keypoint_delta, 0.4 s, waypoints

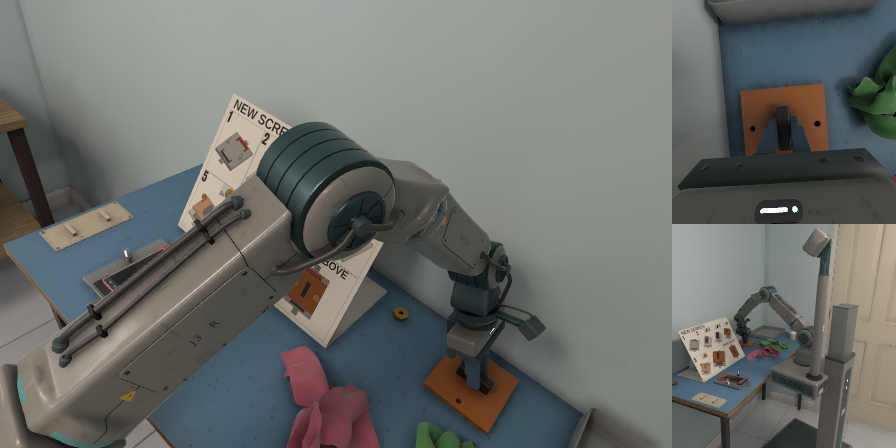R 335 642 412, 28 93 -24, -65 0 -76, 17. Camera 673, 10 64 76, 99 -15 0

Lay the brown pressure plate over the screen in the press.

R489475485489499488512499514
